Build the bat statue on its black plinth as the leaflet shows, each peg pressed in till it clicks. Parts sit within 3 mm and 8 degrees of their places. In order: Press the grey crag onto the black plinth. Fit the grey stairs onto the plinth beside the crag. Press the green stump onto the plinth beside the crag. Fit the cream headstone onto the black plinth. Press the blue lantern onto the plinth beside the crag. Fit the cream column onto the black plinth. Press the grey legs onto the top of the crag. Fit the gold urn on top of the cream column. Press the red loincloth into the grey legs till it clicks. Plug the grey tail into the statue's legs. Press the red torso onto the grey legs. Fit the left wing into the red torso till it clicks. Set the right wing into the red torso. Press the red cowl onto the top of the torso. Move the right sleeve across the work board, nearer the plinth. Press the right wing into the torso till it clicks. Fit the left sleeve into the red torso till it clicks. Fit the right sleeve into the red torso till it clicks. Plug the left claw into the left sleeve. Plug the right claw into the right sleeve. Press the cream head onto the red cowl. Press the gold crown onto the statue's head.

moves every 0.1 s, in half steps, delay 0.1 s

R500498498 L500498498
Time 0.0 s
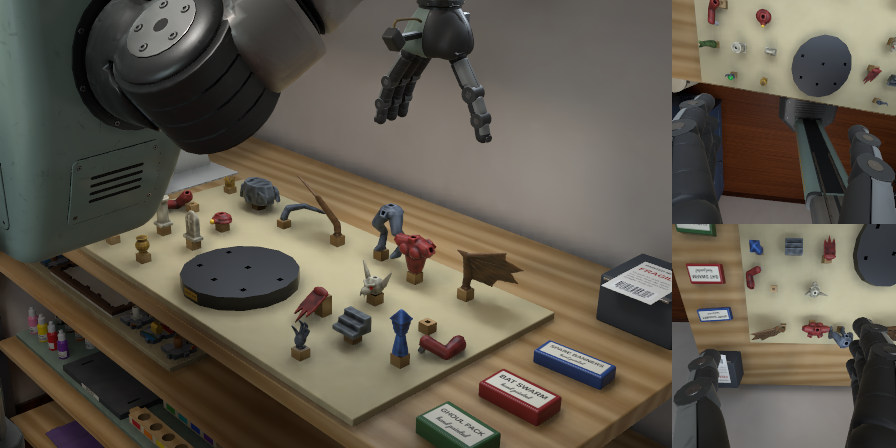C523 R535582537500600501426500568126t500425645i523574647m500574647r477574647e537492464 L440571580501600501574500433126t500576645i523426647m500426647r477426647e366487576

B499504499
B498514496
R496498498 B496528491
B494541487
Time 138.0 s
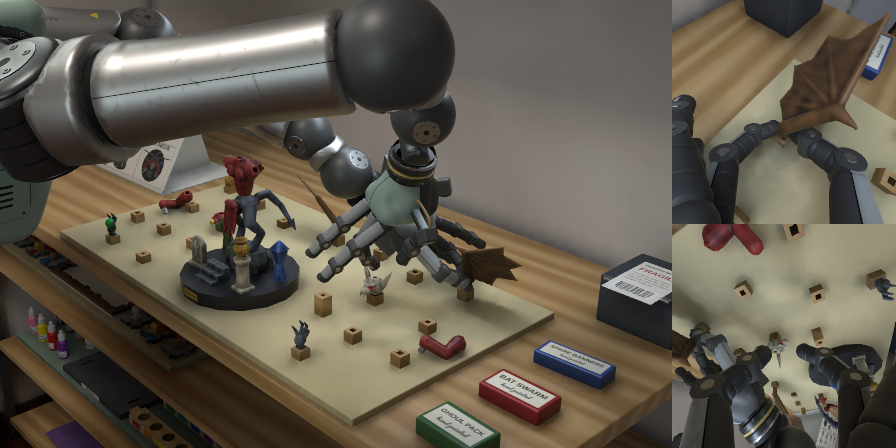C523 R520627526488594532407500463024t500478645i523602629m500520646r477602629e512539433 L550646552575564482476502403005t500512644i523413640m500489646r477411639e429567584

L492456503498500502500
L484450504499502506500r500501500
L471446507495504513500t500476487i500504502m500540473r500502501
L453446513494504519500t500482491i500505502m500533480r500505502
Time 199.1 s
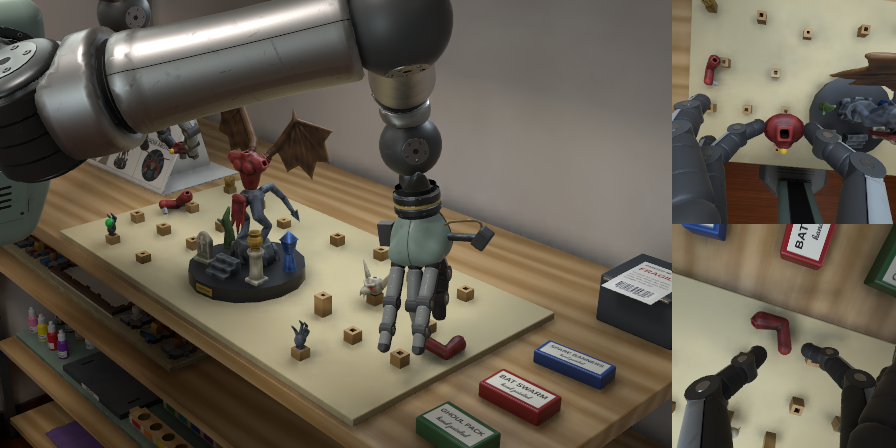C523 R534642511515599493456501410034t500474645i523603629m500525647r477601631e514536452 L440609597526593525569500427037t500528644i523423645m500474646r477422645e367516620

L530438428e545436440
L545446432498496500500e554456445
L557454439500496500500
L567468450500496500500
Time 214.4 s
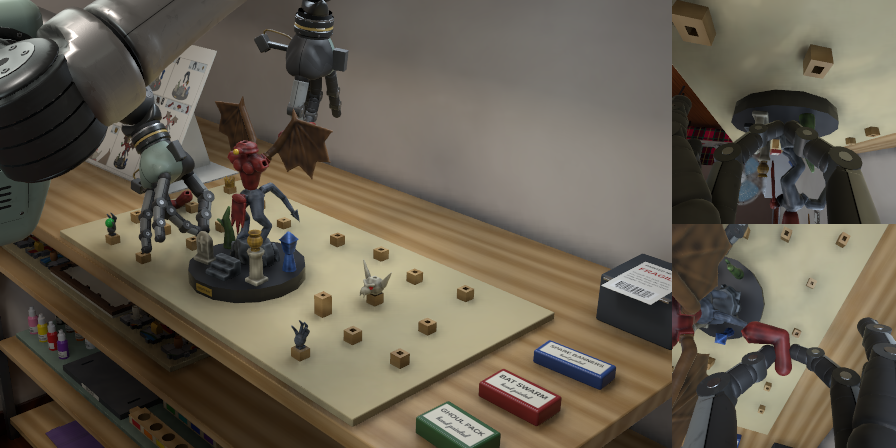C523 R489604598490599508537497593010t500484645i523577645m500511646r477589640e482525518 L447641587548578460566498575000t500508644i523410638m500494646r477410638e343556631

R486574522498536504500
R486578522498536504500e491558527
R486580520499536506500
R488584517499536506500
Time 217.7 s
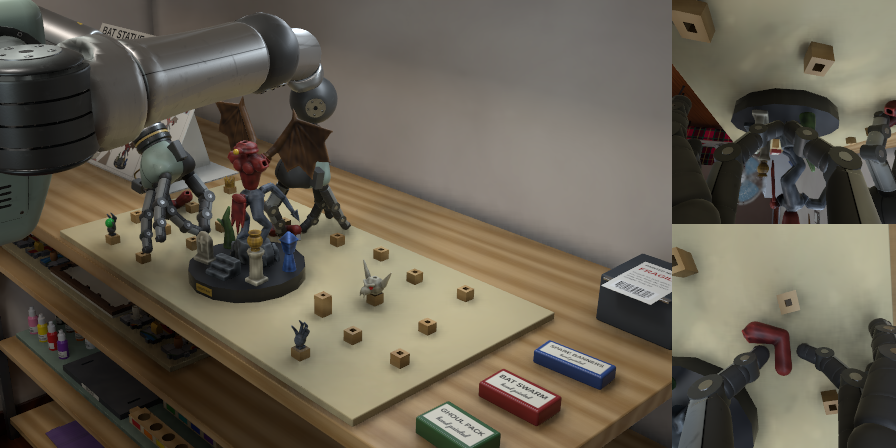C523 R485650609485598511585507552030t500475645i523589639m500522646r477591638e477560530 L447641586548578460566498575000t500508644i523410638m500494646r477410638e344556631

Ri500505496
R499486494r500504496
R503472492i500504496r500504497
R507450489i500504497r500506494
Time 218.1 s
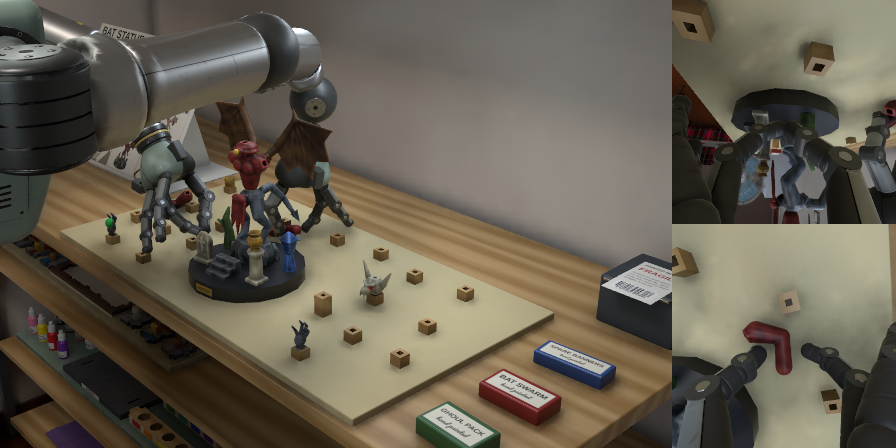C523 R485649609485598511585507552034t500473645i523599633m500525646r477597634e478559529 L447641586548578460566498575000t500508644i523410638m500494646r477410638e344556631

R511432487i500503497r500506495
R513418476497500508500r500504496
R516412460494500519500r500504496
R516408450495500527500r500502498e518446478
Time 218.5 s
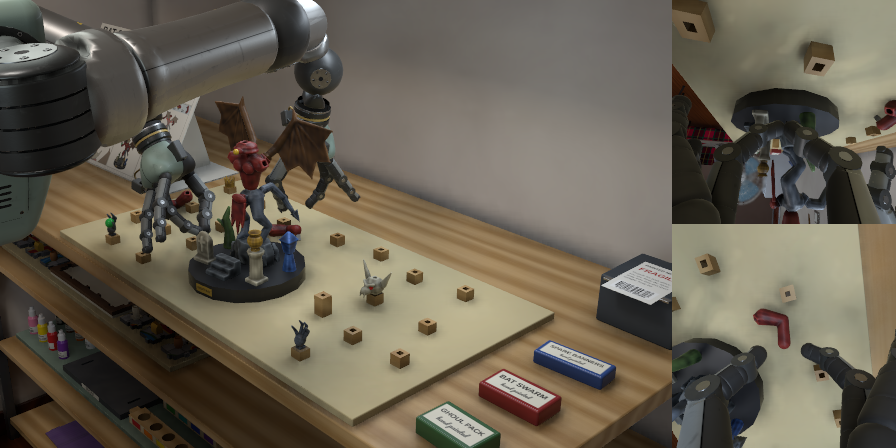C523 R487636606483598511585509551034t500473645i523602630m500525646r477600631e481551527 L447641586548578460566498575000t500508644i523410638m500494646r477410638e344556631

R513412442493500529500e519440474
R507414439492498531500e506444481
R497414440490498535500e495448489 L500498498
R484416448488498538500e486456498
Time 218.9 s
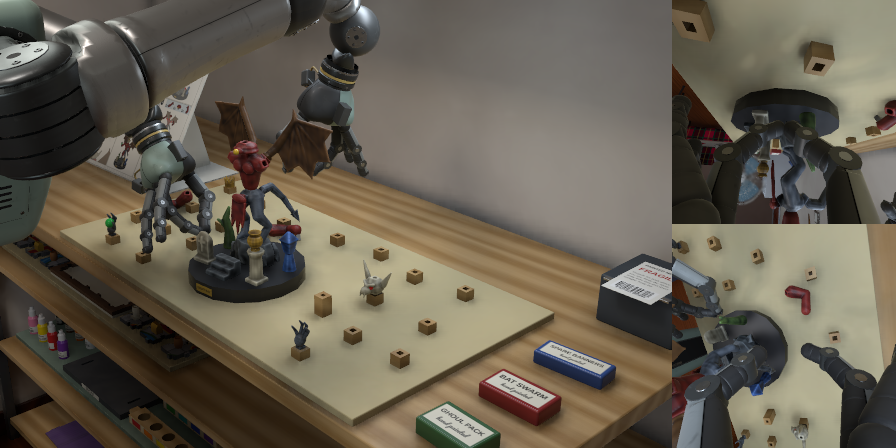C523 R489616595463593507581529551034t500474645i523603629m500525646r477603629e486539520 L447641586548578460566498575000t500508644i523410638m500494646r477410638e344556631

R473420455488498536500t500501500e480464504
R460436466490498533500t500504500m500496500
R449460478490498533500t500503499i500499501m500496499
R453490479491498527500t500501500i500500501m500500501
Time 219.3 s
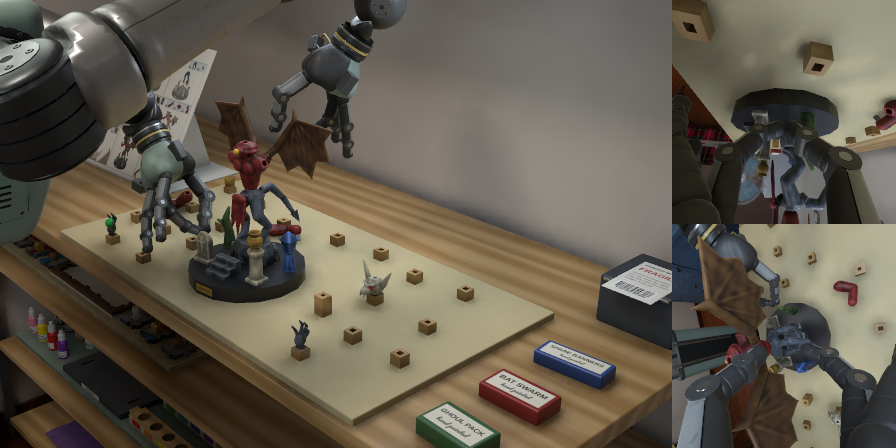C523 R483599587440580500570552549032t500474645i523603629m500524646r477602629e484530519 L447641587548578460566498575000t500508644i523410638m500494646r477410638e343556631

R467516480494500519500t500502500m500498500
R484520482497500510500t500503499m500495499r500499501
R495510489t500499500m500499500r500501500
R497500494t500501500m500498500
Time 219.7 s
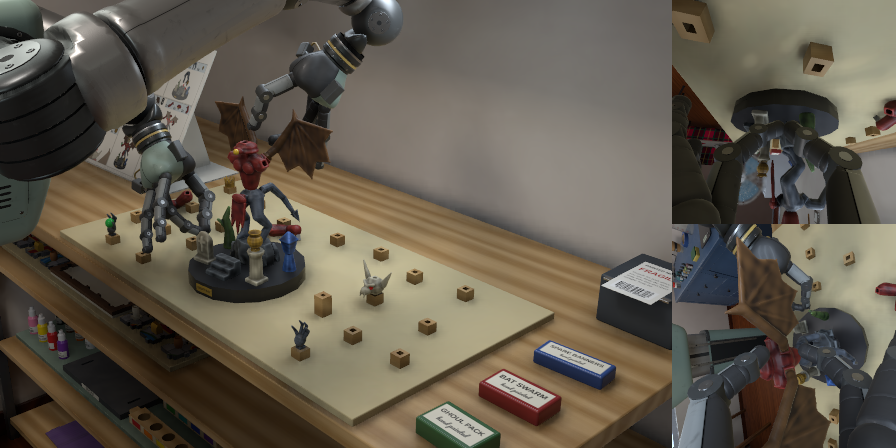C523 R476600583429570495561564547026t500477645i523602630m500521646r477602629e486532518 L447641587548578460566498575000t500508644i523410638m500494646r477410638e344556631

Rt500506498i500499500m500491497r500497502
Rt500501500i500501498m500500501r500499500
Rt500500501i500503497m500502501r500502498
Ri500504496r500504496
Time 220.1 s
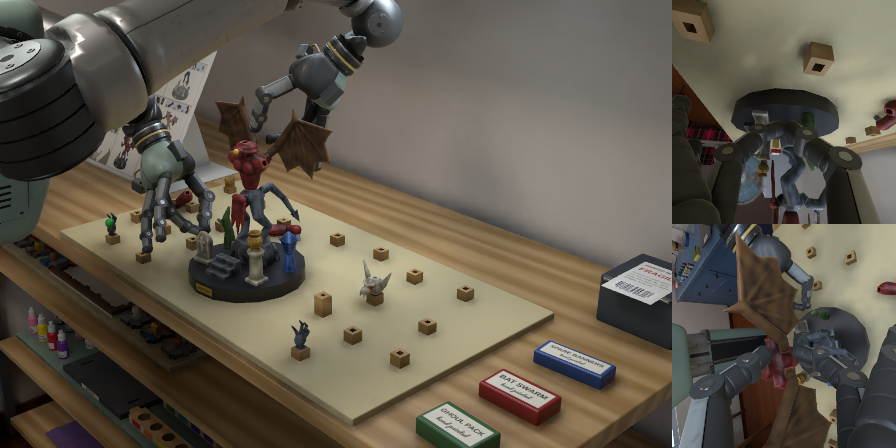C523 R476600583429570495561564547018t500480644i523599633m500515645r477599633e486532518 L447641586548578460566498575000t500508644i523410638m500494646r477410638e344556631

R498500496
R498500496r500504496
Rr500504496
Rr500504496
Ri500504496
R498502496 L502500496
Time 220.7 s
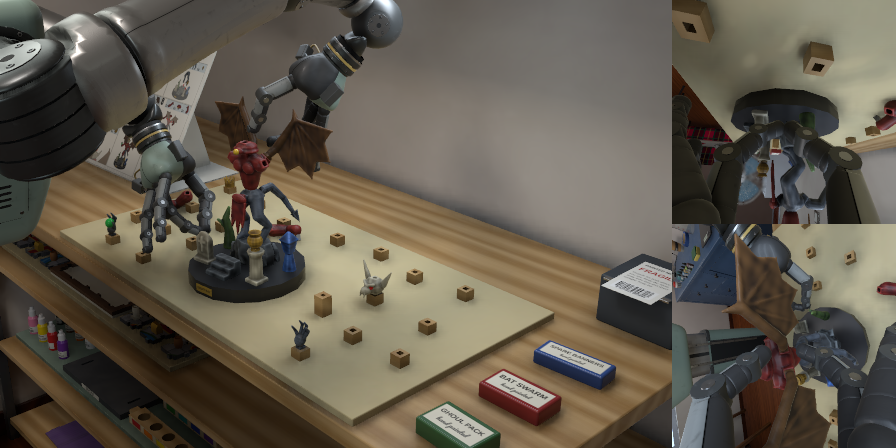C523 R476600583429570495561564547024t500478645i523598633m500520647r477599633e486533518 L447641586548578460566498575000t500508644i523410638m500494646r477410638e344556631

R491508495 L505506491
R485512494502500500500r500504496e511510493 L511514489
R485512494i500504496e517510488 L513518486
R487508493502500498500e513508490 L513518486
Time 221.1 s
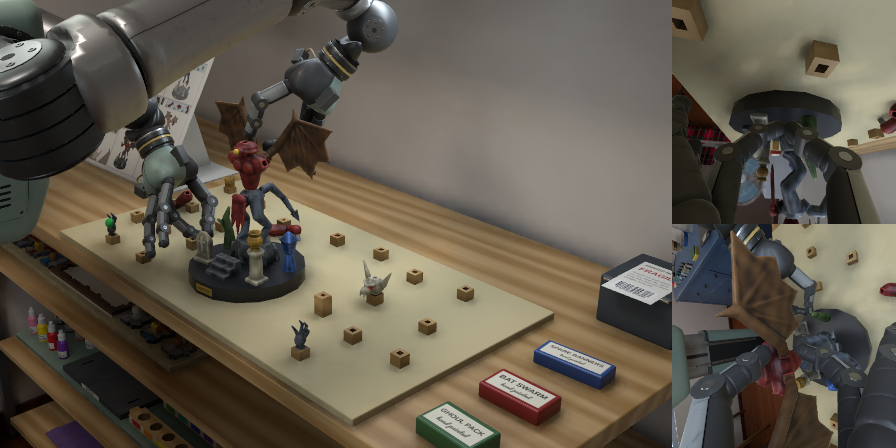C523 R474602583429570496561564547024t500478645i523598633m500520647r477598633e487534517 L449643585548578459566498575000t500508644i523410638m500494646r477410638e346557632

R489506493r500504496 L511514487
R491504495t500503500i500505496m500497500 L507510491
Rt500505500m500495500 L502512496
Rt500505500m500495500 L496516498t500497499i500499500m500505498r500499500
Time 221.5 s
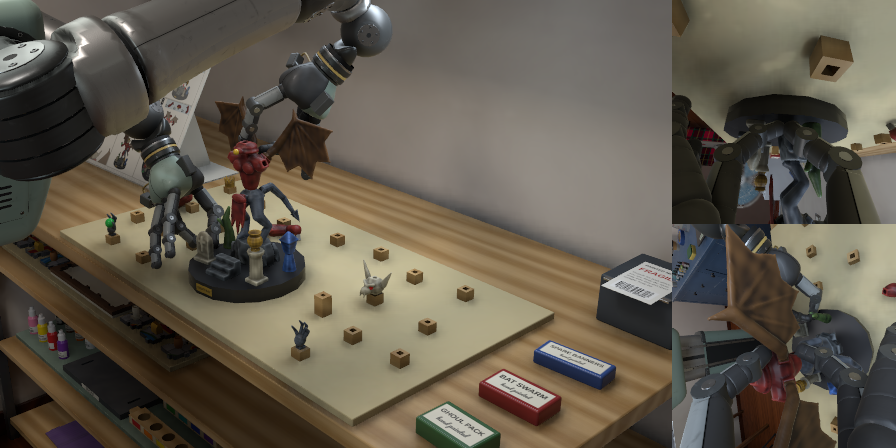C523 R472604583430571496561563548022t500479645i523599632m500519647r477598633e490535515 L451646583549577459566498575000t500508644i523410638m500493646r477410638e349559632

Rt500505500m500495500 L494520497t500487493m500522487
Rt500505500m500495500 L492524497t500477486i500503502m500536475r500502502
Rt500505500m500495500 L492526497t500473483i500507504m500539469r500506504
Rt500505500m500495500 Li500507504m500539470
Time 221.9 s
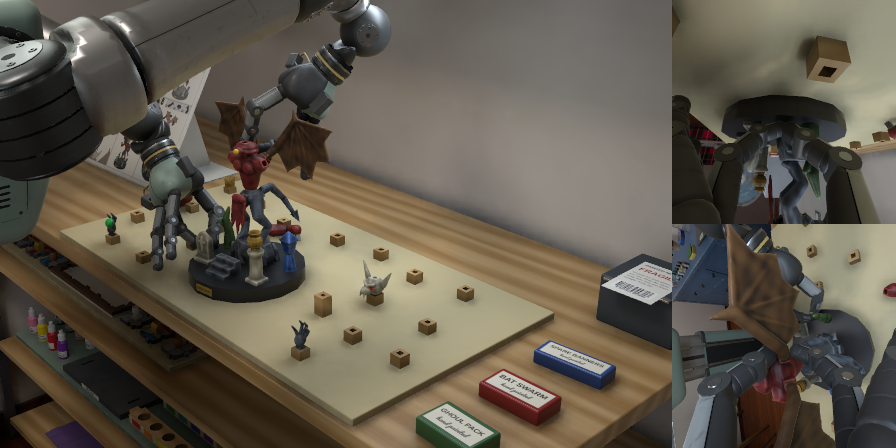C523 R472604583430571496561563548011t500485645i523602630m500513647r477598633e490535515 L451647584550577460566496575000t500506642i523410639m500495645r477410639e349560632

Rt500502499m500497499 Li500507504r500505503
Rt500513494i500499501m500480490r500503498 Lt500474485i500507503r500504502
Rt500524487i500496503m500465478r500499500 Li500506503
Rt500530482i500493506m500458469r500496503 Li500504502r500503502
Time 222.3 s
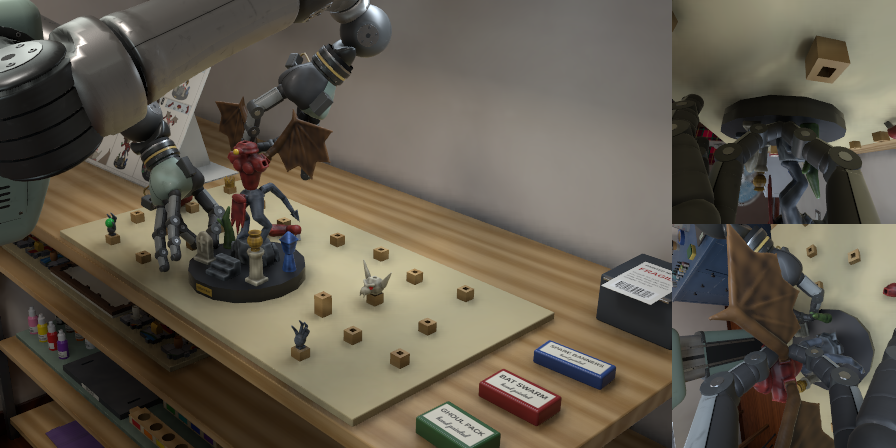C523 R472604583430571496561563548006t500486645i523601631m500511646r477599633e490535516 L452647584550576460566496575000t500505642i523419643m500495645r477416642e349560632

Rt500529483i500493505m500460471r500494505 Lr500504502
Ri500494505m500459470r500493505 Lr500503501
R500496498i500493505r500493505 Li500501501r500501500
Ri500493504r500494504 Lr500501500
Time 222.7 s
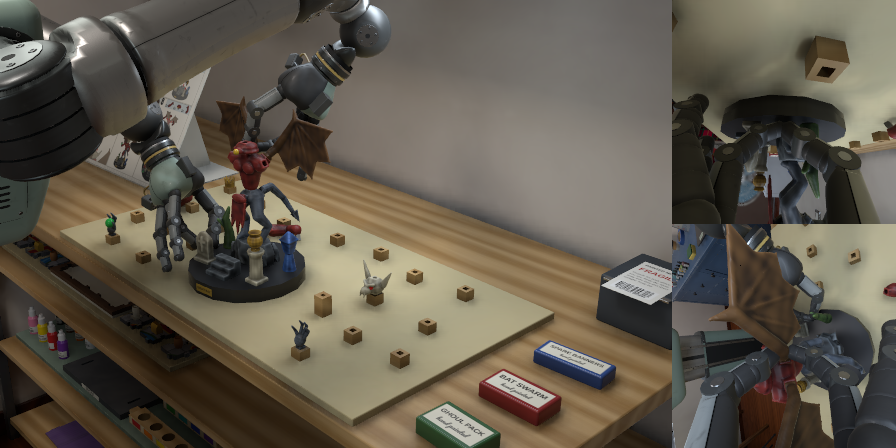C523 R472604583430571496561563548005t500488644i523593637m500510646r477592638e490535516 L452647584550576460566496575000t500505642i523421645m500495645r477420644e349560632

Ri500496503r500494504 Lr500503501
Ri500496503 Lr500503501
Ri500495503
Ri500499500
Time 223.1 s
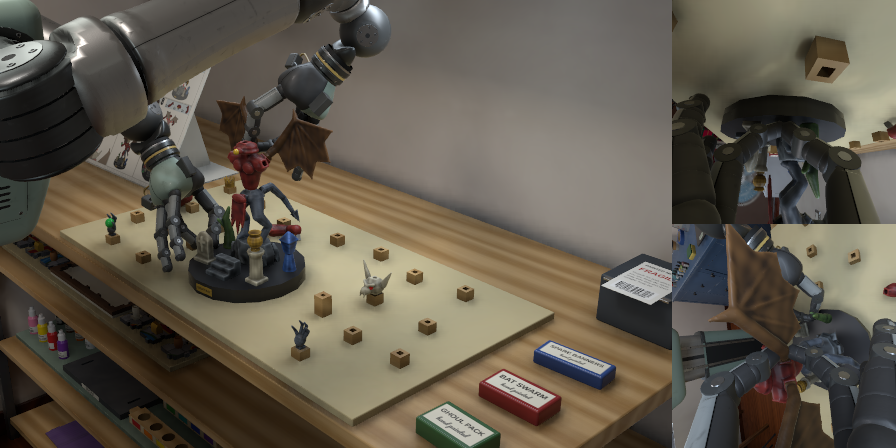C523 R472604583430571496561563548005t500488644i523588641m500510646r477586642e490535515 L452647584550576460566496575000t500505642i523422645m500495645r477422645e349560632

R500500496
R497504490i500499500
R497508488i500496502e514500484
R496510486500500500500e514502484
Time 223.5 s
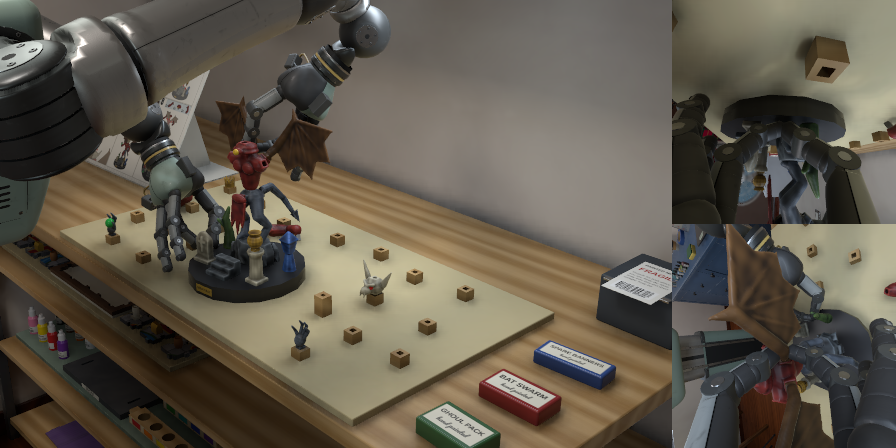C523 R472604582430571496561563548005t500488644i523585642m500510646r477585642e491536515 L452647584550576460566496575000t500505642i523422645m500495645r477422645e349560632

R496512482i500495502e513508488
R496516482
R496516482i500496501
hold
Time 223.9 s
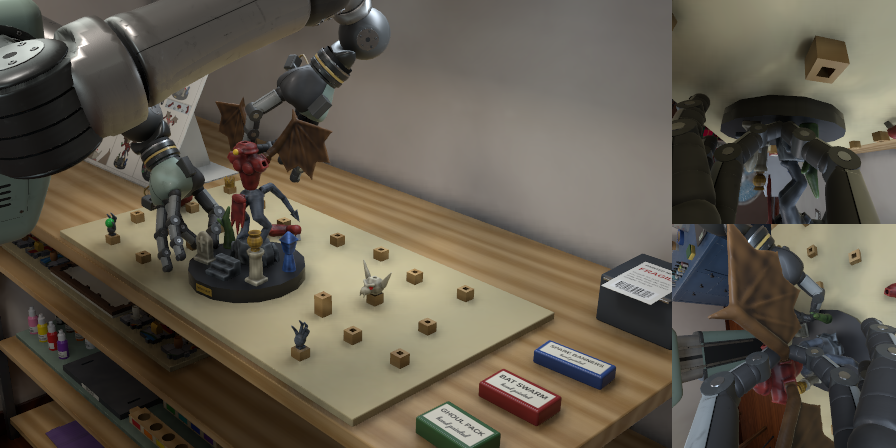C523 R472605582430571497561562549004t500488644i523580644m500510646r477585642e494536512 L452647584550576459566497575000t500505642i523422645m500495645r477422645e349560632

hold
R497508488
R497502494
R500498498
